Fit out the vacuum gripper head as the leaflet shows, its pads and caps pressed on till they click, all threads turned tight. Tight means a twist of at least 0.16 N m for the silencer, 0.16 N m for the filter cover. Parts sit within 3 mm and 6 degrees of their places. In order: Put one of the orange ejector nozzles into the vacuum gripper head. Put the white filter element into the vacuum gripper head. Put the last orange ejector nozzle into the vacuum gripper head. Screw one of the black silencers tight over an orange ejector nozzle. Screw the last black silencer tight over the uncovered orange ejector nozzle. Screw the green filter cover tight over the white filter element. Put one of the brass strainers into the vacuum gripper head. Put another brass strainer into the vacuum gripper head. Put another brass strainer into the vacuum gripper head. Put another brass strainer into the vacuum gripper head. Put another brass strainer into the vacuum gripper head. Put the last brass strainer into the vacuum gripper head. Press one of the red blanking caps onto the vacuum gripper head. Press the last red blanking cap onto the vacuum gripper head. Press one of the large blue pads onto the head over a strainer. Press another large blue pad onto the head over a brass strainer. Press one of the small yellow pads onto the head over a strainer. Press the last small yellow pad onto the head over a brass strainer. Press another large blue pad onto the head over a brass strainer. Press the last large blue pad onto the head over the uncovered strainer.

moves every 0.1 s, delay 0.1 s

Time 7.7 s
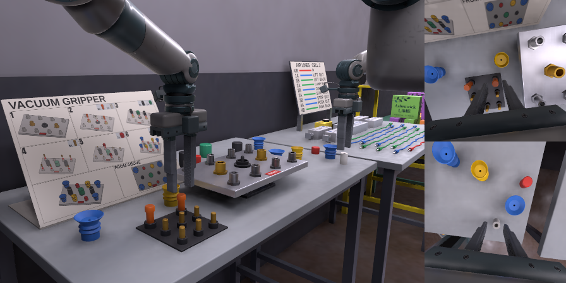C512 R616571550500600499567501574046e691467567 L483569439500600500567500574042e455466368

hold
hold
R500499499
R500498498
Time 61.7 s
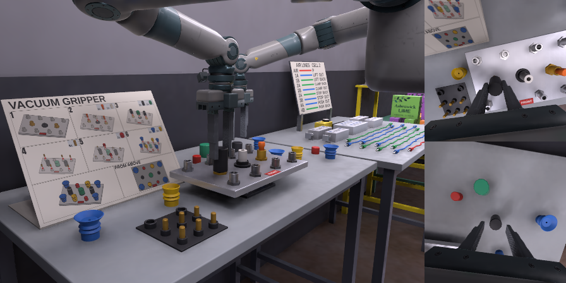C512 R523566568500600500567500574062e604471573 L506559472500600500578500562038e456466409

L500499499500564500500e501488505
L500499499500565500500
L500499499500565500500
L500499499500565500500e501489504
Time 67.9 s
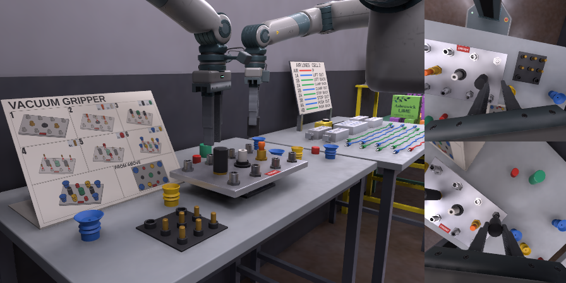C512 R534545524500600501518500598037e602458572 L500548459500600501464501407030e456443398

R511489455499485500500 L475515445499477500500e496521433
R509494464499490500500 L474519444499477500500e500530428
R507498474500493500500 L474522445500476500500
R504504484 L475525447500476500500e510532430
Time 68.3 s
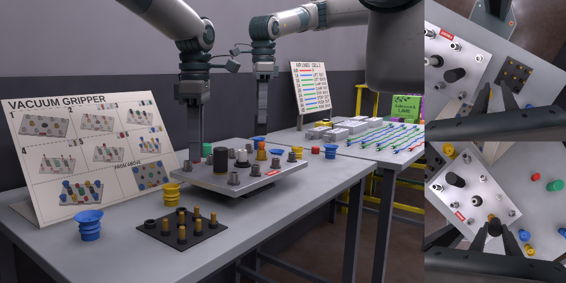C512 R537542509500600500501500600037e596456569 L491553439501600500491500400030e454450374

R502509493 L476526449499476501500e513531435
R502510498 L479527454499477501500
R502508500 L482526461499477501500
L486525469500479501500
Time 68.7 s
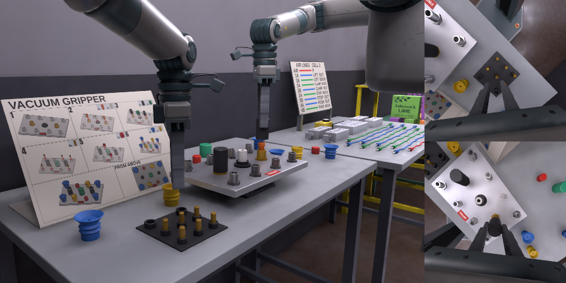C512 R538545506500600500499500600037e593458568 L482563422501600500521500402030e459461349

L490523477500481501500
L494519486500486501500
L498515494500491500500
L500508499500495500500
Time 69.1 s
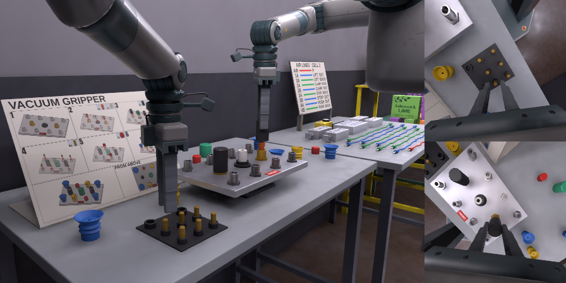C512 R538545506500600500499500600037e593458568 L478571414500600500542500409030e463465339

L501503500
hold
hold
hold
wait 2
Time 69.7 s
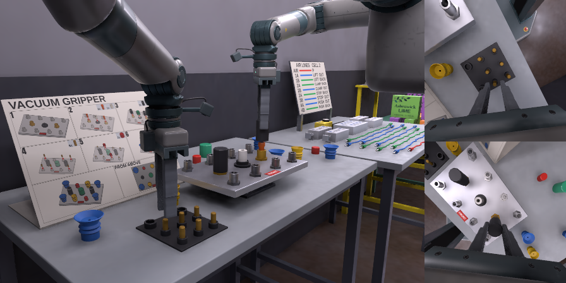C512 R538545506500600500499500600037e593458568 L478573414500600500544500410030e463466339

R502500501 L502498501
hold
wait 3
R501501500
R501505500
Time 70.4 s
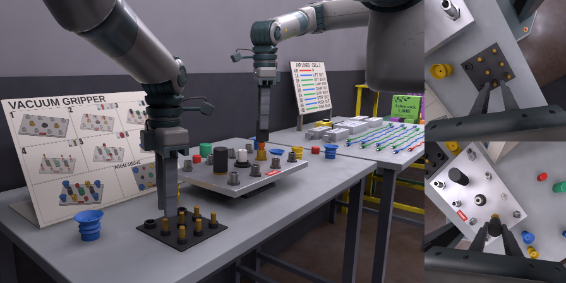C512 R538546507500600500499500600037e593459568 L479572414500600500544500410030e463466340

R502512500
R502517500
R502516501
R501512501
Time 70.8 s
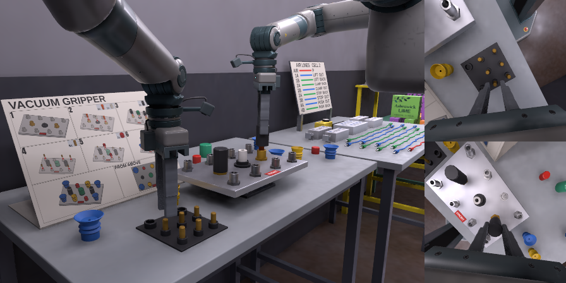C512 R538550507500600500499500600037e593461568 L479572414500600500544500410030e463466340

R501509500
R501507499
R502504499
R502501500
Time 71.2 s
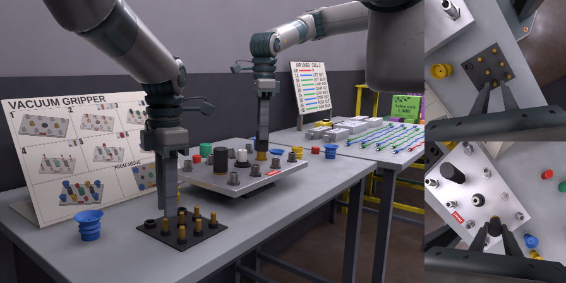C512 R538554507500600500499500600037e592464568 L479572414500600500544500410030e463466340

hold
hold
hold
R501505500
R501510500
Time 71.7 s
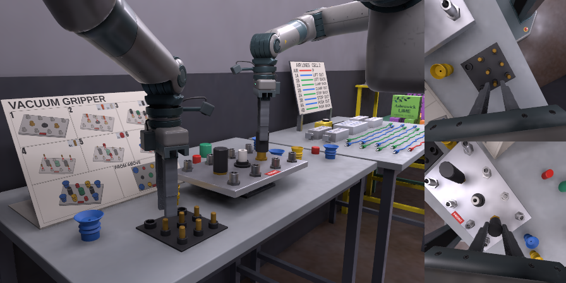C512 R538554507500600500499500600037e593464568 L479572414500600500544500410030e463466340

R501511500
R501508500500504500500
R502504500500522500500e500504500
R502501500500543501500
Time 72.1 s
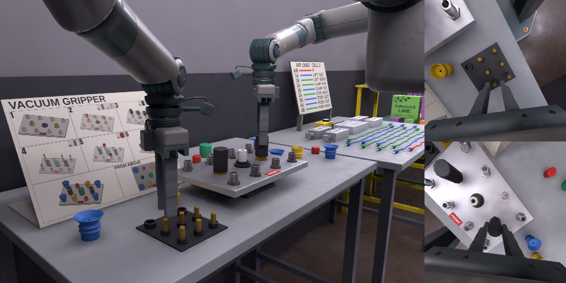C512 R538557507500600500502500600037e592467568 L478572414500600500544500410030e463466340

R502501500500558501500
R502501500500564500500 L501499501
R502501499500565501500
R502501499500565501500e503512500
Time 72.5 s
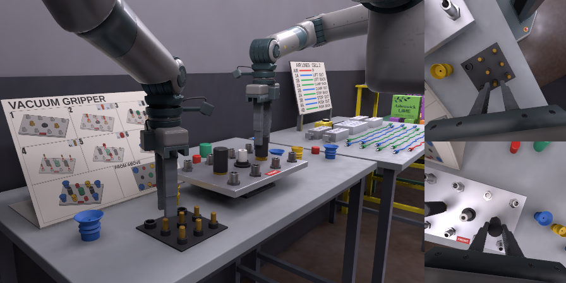C512 R538557507500600500557500582037e593470568 L478573414500600500544500410030e463466340

R502501499501565500500
R502501499501566500500
R501501499501566500500
R501501499501565500500
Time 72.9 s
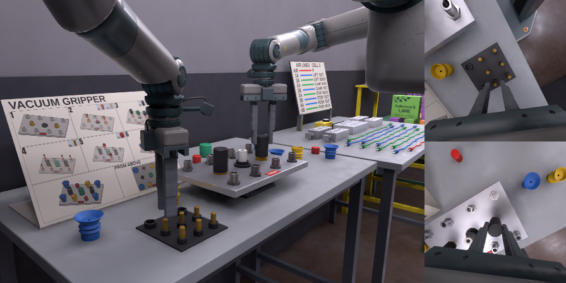C512 R538558507500600500600500507037e594474568 L478573414500600500544500410030e463466340

R501501499500565500500e502512499
R501501499500565500500
R501501499500566500500
R501501500500566500500
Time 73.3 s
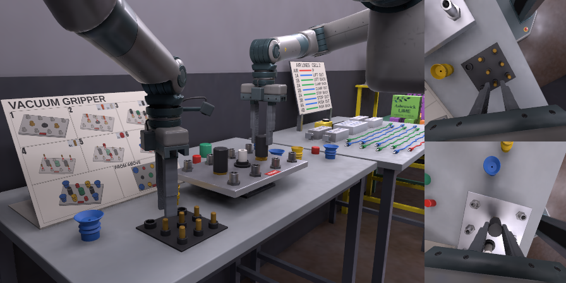C512 R538558507500600500581500441037e595478568 L479572414500600500544500410030e463466340

R501501500501565500500
R501501500501565500500
R501501500501565500500e502514498
R501501500501566500500
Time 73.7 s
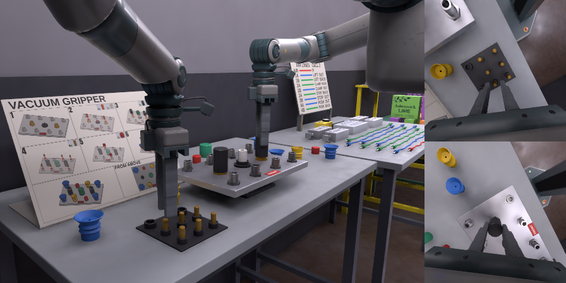C512 R538558507500600500504500400037e597484568 L479573414500600500544500410030e463466340

R501501500501566500500
R501501500501566500500
R501501501501565500500
R501501501501565500500e502515496
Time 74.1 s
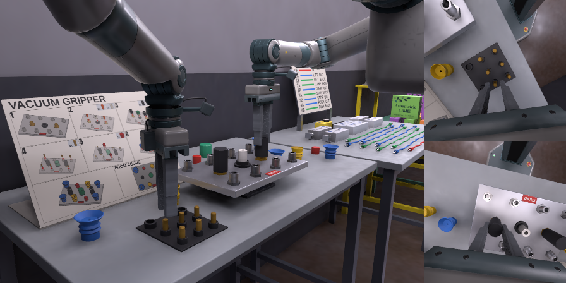C512 R538558507500600499431500428037e598489567 L478573414500600500544500410030e463466340

R501501501501565500500
R501501501501562500500
R501501501501544500500
hold
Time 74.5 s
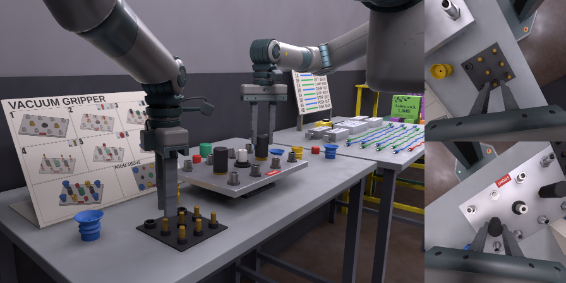C512 R538558507500600499400500495037e600494566 L478573414500600500544500410030e463466340

hold
hold
hold
R501501501501501499516
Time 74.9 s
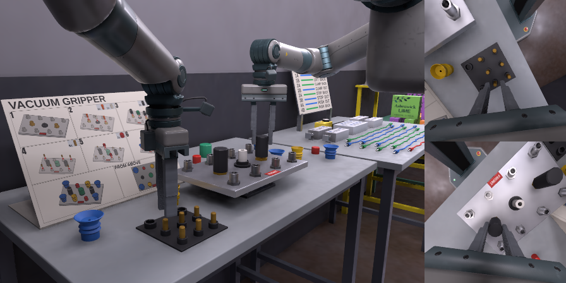C512 R538558507500600499400500507037e600496565 L478573414500600500544500410030e463466340

hold
hold
hold
R502499500500496501500
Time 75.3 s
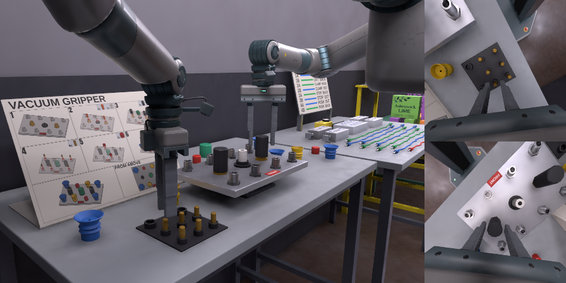C512 R538558507501600500400501507053e599496565 L478573414500600500544500410030e463466340

R502499499500477500500
R502499499500455500500e497486504
R501499500500439500500
R501499500499434500500
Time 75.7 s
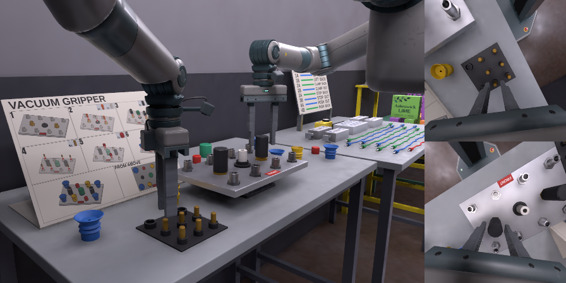C512 R538558507500600500404500473053e599494565 L479573414500600500544500410030e463466340

R502499500499433500500
R502499500499433500500
R502499500500432500500e496483503
R501499500500432500500
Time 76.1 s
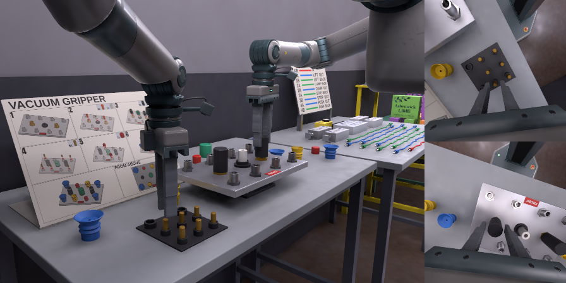C512 R538558507500600500445500416053e598489567 L478573414500600500544500410030e463466340

R501499500500433500500
R501499500499433500500
R502499500499433500500e497484502
R501499500499433500500
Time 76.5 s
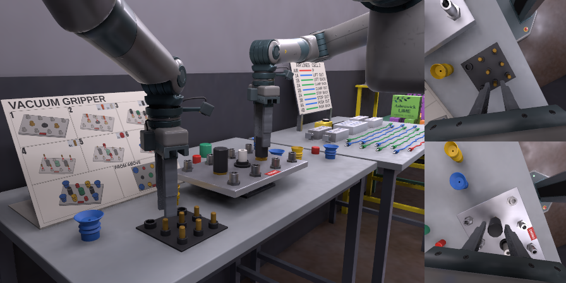C512 R538558507500600500535500406053e596483568 L478573414500600500544500410030e463466340

R502499500500433500500
R501499500500432500500
R501499500500432500500
R501499500499432499500e495485500
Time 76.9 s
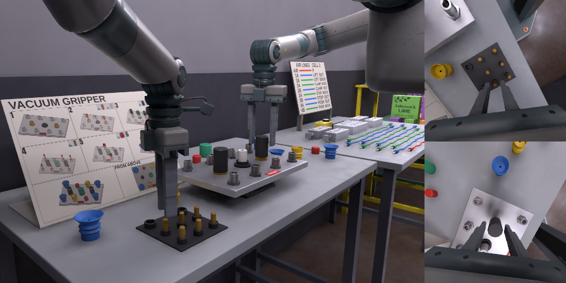C512 R538558507500600500593500463053e595478568 L478573414500600500544500410030e463466340

R502499500500433499500
R501499500500433500500
R502499500499433500500
R502499500499433500500
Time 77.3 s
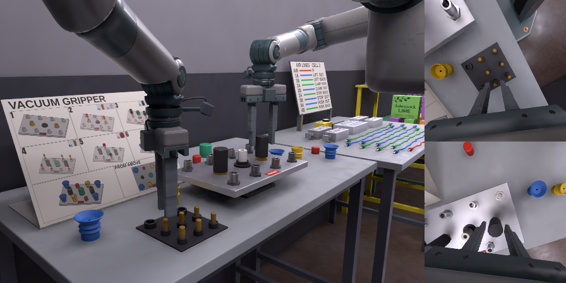C512 R538558507500600500590500544053e594473568 L478573414500600500544500410030e463466340

R502499500500433500500e496488499
R501499500500435500500
R501499500500448500500
R501500500500465500500
